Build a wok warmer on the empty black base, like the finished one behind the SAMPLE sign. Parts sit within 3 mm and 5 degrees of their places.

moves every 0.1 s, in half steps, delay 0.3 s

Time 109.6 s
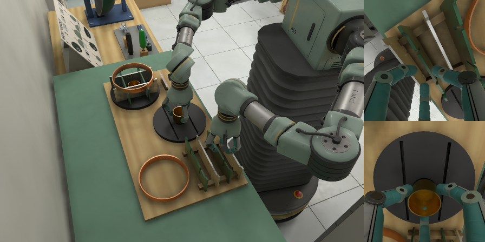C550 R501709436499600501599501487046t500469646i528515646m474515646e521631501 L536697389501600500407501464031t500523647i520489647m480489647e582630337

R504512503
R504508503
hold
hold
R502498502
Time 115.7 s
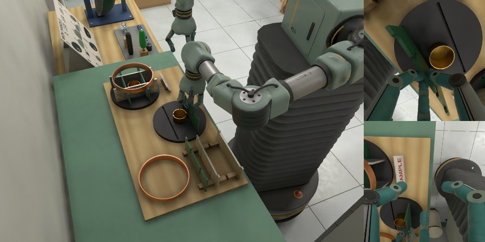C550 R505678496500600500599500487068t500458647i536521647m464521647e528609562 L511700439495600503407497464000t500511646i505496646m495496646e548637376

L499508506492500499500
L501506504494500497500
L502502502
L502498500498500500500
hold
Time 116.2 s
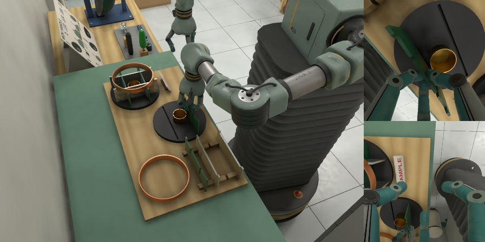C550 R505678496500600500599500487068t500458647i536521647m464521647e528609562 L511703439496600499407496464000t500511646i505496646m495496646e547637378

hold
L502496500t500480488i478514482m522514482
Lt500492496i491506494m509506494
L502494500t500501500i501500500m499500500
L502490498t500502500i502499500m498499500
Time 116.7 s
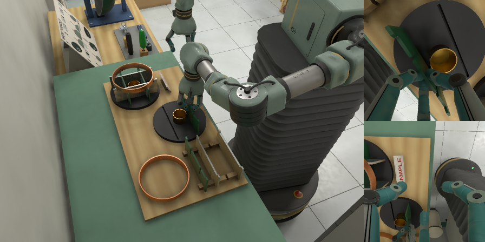C550 R505678496500600500599500487068t500458647i536521647m464521647e528609562 L511703440497600498407496464000t500511646i505496646m495496646e546637379

L502472498t500503500i502499500m498499500
L503448496t500503499i503498499m497498499
L504418490t500511499i510495500m488494500
L504402476500500498500i511494501m487494500
L508420441t500507500i510495501
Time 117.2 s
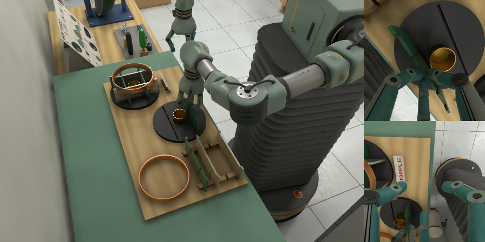C550 R505678496500600500599500487068t500458647i536521647m464521647e528609562 L511700440497600498407496464007t500515647i508494646m492494646e546635379

L511452404503500496500
L514486375
L514502362
L515508358
L514508360500500498500
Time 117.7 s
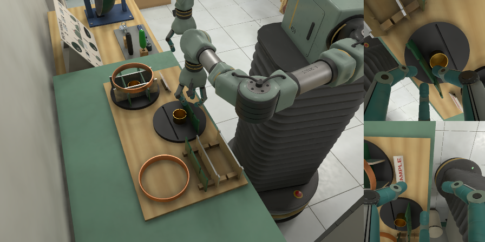C550 R505678497500600500599500487068t500458647i536521647m464521647e528609562 L512687427498600499407498464031t500524646i519488646m480488646e551626368

L516508363
L516510363500500498500
L514516364
L515524371500500498500
L510534406
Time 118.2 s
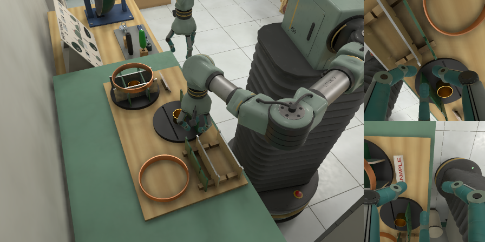C550 R505678496500600500599500487068t500458647i536521647m464521647e528609562 L514689399499600500407499464031t500524646i520488647m479488646e565625350

L507540446
L503532480
hold
hold
hold
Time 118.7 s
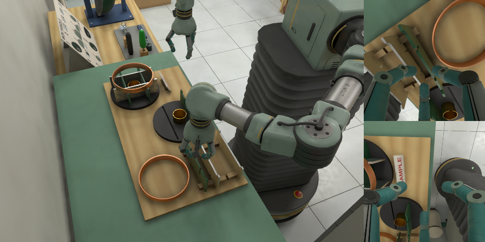C550 R505678496500600500599500487068t500458647i536521647m464521647e528609562 L516696381500600500407500464031t500524646i520488647m479488646e574628342

hold
hold
hold
L502498502
L501498504
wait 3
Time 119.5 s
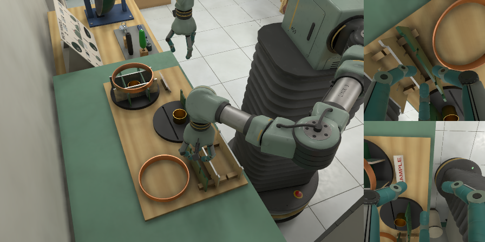C550 R505678496500600500599500487068t500458647i536521647m464521647e528609562 L516697381500600500407500464031t500524646i520488647m479488646e574628342

L502510500t500496500i497503500m503502500
L502522498i496503500m504503500
L500532498500502500500t500496500
L500534498t500496500i496503500m504502500
L500526500t500496500i496503500m504502500
L498516500t500496500i496503500m504502500
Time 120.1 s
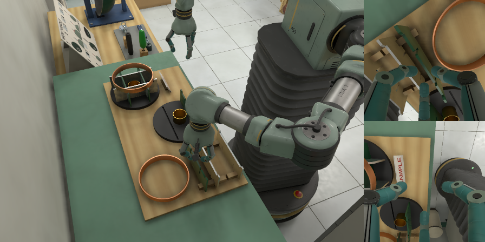C550 R505678496500600500599500487068t500458647i536521647m464521647e528609562 L516699381500600500407500464025t500521646i517490647m482490646e574630343

L500506500t500496500i495502500m504503500
Lt500496500i495502500m504503500
Lt500496500i495502500m504503500
L502498500t500496500i495503500m504502500
Lt500501500i495503500m505502500
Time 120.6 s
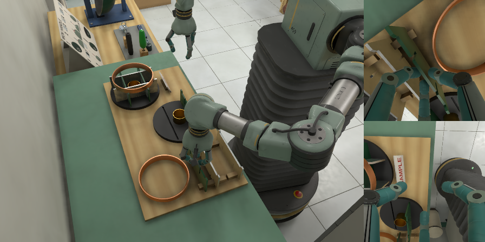C550 R505678496500600500599500487068t500458647i536521647m464521647e528609562 L515704381500600500406500465013t500515646i512493647m487493647e574632343

Lt500501500i495504500m500500499
Lt500494497i493505495m506504496
L502494500t500484492i483511486m517510488
L502474502t500476486i475516476m526515479
L499452508t500476485i474516476m527516478
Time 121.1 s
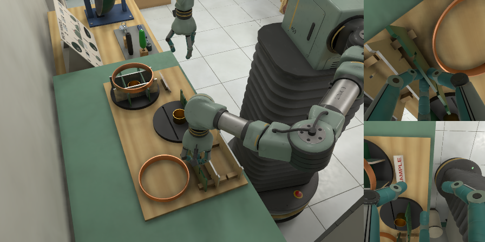C550 R505678496500600500599500487068t500458647i536521647m464521647e528609562 L515704381500600500406500465005t500514647i506495648m491495647e574632343

L486436536502500502500
L469434570m525515479
L455450604504500501500
L446466623504500501500
L442480632504500501500
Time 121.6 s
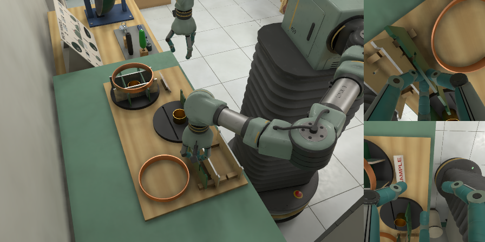C550 R505678496500600500599500487068t500458647i536521647m464521647e528609562 L514698383500600500406500465000t500511646i504496645m494496645e571628345

L440486632504500503500
L440486632504500503500
L442488632504500503500
L443498630504500503500
L448510621504500503500
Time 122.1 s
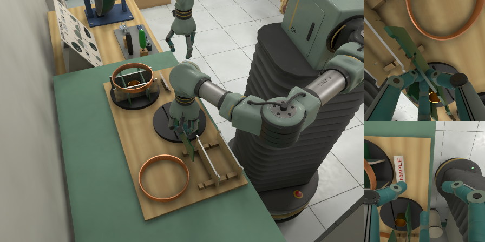C550 R505678496500600500599500487068t500458647i536521647m464521647e528609562 L502692408499600503406500465000t500511646i504496645m494496645e555628362

L465528585
L481538548
L495534515
L502518502
hold
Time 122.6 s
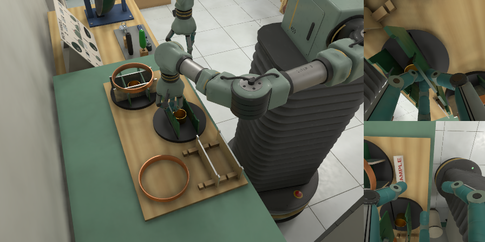C550 R505678497500600500599500487068t500458647i536521647m464521647e528609562 L492694431499600505406500465000t500511646i504496645m494496645e545630381

hold
hold
hold
hold
hold
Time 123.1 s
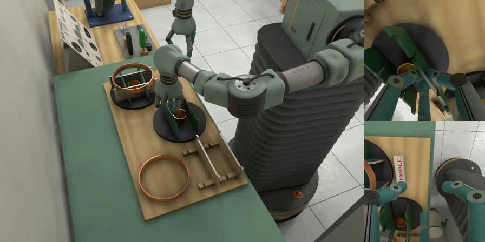C550 R505678496500600500599500487068t500458647i536521647m464521647e528609562 L491698432498600505406500465000t500511646i504496645m494496645e545632382

L505496497
hold
hold
L502496498
hold
hold
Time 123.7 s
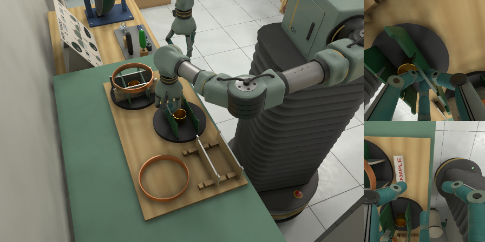C550 R505678496500600500599500487068t500458647i536521647m464521647e528609562 L491698432498600505406500465000t500511646i504496645m494496645e545632381

hold
L504500501500500502500
L506506501499500506500
L508508501
L506508499
L506504499
L510502500
L511502498
